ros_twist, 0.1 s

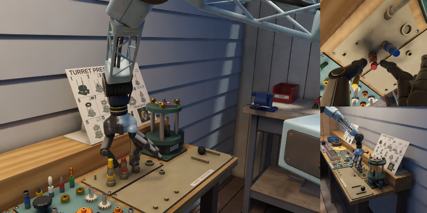R 754 274 65, -3 -7 -100, -32 -95 7, 34, tips 0 -30 176, 30 125 157, 0 28 178, -30 124 157. Camera -99 604 488, 85 -47 -24, -48 -88 2

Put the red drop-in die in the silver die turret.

twist: {linear: {x: 0.000, y: 0.000, z: 0.000}, angular: {x: 0.00, y: 0.00, z: 0.00}}
gripper: {position: 0.026}
thumb: {thumb_x: 0.000, thumb_y: 0.000, thumb_z: 0.000}
index: {index_x: 0.000, index_y: 0.000, index_z: 0.000}
middle: {middle_x: 0.000, middle_y: 0.000, middle_z: 0.000}
ring: {ring_x: 0.000, ring_y: 0.000, ring_z: 0.000}
